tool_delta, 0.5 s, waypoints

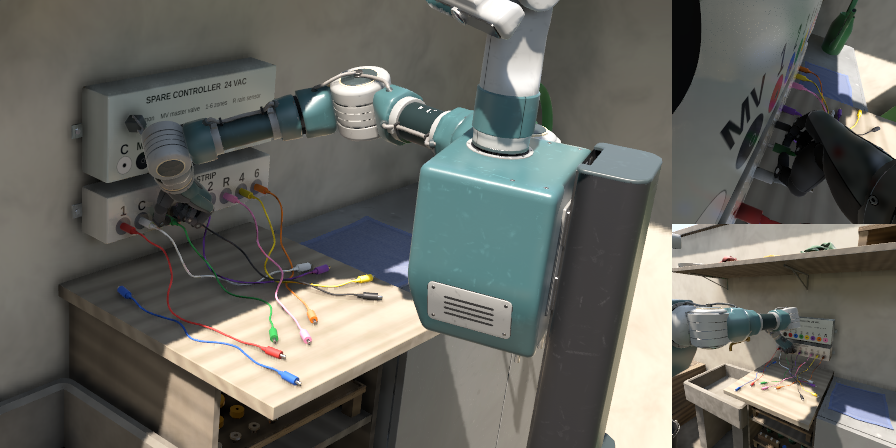R -221 764 1782, -34 92 20, 67 9 74, 1, tips 17 36 106, 19 58 107, 7 45 63, -10 43 56, -22 42 51. Base. Camera 864, 3 38 92, 100 -9 0

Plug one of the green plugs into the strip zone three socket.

R507500501500507500499t502515492i502486492m500500500r500500500l500500500 B500500500
